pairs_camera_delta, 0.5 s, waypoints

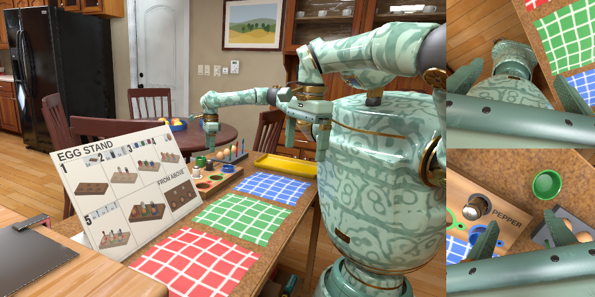R -60 -5 1328, -3 96 27, -28 -27 92, 70. L 195 1 709, -4 96 28, -37 -27 89, 110. Base. Camera 1252, 4 -96 -28

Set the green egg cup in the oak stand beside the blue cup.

R: position x=-44 y=+27 z=+53 rotation rx=+0.2 ry=-0.1 rz=+0.1 grip=-3 | L: position x=+0 y=+0 z=+0 | base forward=+0 left=+0 turn_left=+0.0
